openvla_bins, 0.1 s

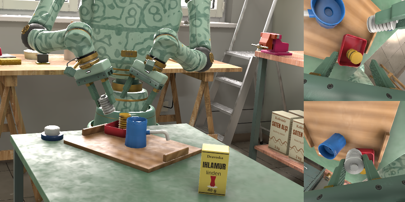R -141 1 1502, 36 90 24, -86 22 47, 38. L -56 1 1568, -48 87 16, -81 -50 32, 75. Base. Camera 466, 6 -97 -22

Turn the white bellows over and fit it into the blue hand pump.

133 117 126 135 140 106 77 134 123 122 120 129 152 174 128 128 128
